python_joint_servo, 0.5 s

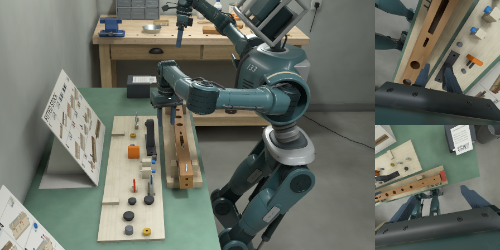R joints 119 78 -79 111 -68 113 -134, 352 -362 1165, 15 11 -98, -10 -99 -13, 110. L joints 103 25 -97 103 -80 85 3, 423 55 987, 1 -1 -100, 96 28 1, 37. Torso joints 379. Base. Camera 489 1491 1733, -9 -88 -47, -100 8 3
right.servo_j([2.071, 1.364, -1.380, 1.933, -1.194, 1.970, -2.339])
right.gripper.move(0.110)
left.servo_j([1.789, 0.441, -1.699, 1.798, -1.393, 1.481, 0.051])
left.gripper.move(0.037)
torso.move(0.379)
base.move(0.000, 0.000, 0.000)

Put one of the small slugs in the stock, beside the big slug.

left.servo_j([1.705, 0.591, -1.811, 1.725, -1.491, 1.385, 0.056])
